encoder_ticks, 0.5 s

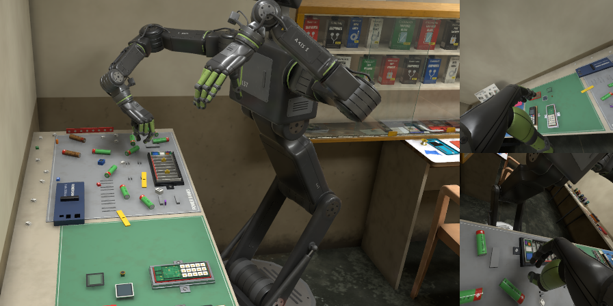R joints 85 59 -105 96 125 -74 -101, 378 -244 69, 0 3 -100, -61 79 2, 14, tips 15 32 124, 24 61 126, 7 61 125, -10 40 66, -21 39 59. L joints 112 65 -70 108 86 -98 41, 446 310 412, 0 0 -100, -100 0 0, 96, tips 15 12 123, 21 -106 124, 4 -106 125, -13 -107 122, -28 -104 102. Torso joints 470. Base. Camera 1131 1315 840, -53 -73 -43, -83 56 7
3020,2715,857,3142,3473,1203,896,14,15,32,124,24,61,126,7,61,125,-10,40,66,-21,39,59,3320,2793,1253,3272,3025,937,2512,96,15,12,123,21,-106,124,4,-106,125,-13,-107,122,-28,-104,102,470,0,0,2048

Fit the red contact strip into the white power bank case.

3022,2832,842,2862,3570,1200,879,13,15,33,124,24,61,126,7,61,125,-10,40,66,-21,39,59,3318,2793,1252,3272,3024,938,2512,96,15,12,123,21,-106,124,4,-106,125,-13,-107,122,-28,-104,102,471,0,0,2048
